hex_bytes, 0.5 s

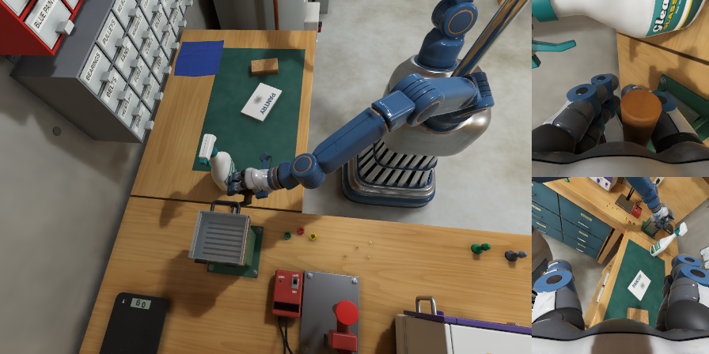R 176 561 844, -8 45 -89, -91 -40 -12, 115, tips 0 -72 116, 15 70 117, -15 70 117. L -153 728 275, -91 41 -2, 41 91 -6, 1, tips 0 13 116, 15 -11 120, -16 -10 119. Camera 1762, -9 92 39, 100 9 0

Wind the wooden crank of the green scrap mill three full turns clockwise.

8008008008008008000008008008008008008008008008008455D2A79BF26D8731FFF800800800800800800800800800
